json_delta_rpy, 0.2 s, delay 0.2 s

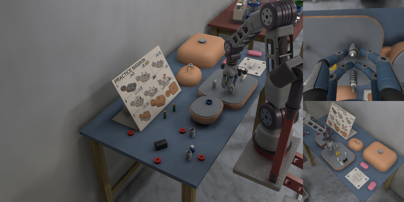R 630 -237 87, 2 -1 -100, 0 100 -1, 24, tips 18 -19 147, 18 21 147, -18 8 143, -18 -7 143. Base. Camera 129 1196 1108, 47 -65 -60, -83 -55 -5

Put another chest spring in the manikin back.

{"arm": {"position": {"x": 1.3, "y": 12.2, "z": 32.9}, "rotation": {"roll": 0.0, "pitch": -0.1, "yaw": -2.0}, "grip": 0.24, "thumb": {"thumb_x": 0.0, "thumb_y": -4.9, "thumb_z": 0.1}, "index": {"index_x": 0.0, "index_y": 5.2, "index_z": 0.2}, "middle": {"middle_x": 0.0, "middle_y": 6.9, "middle_z": 1.3}, "ring": {"ring_x": 0.0, "ring_y": -6.5, "ring_z": 1.0}}}
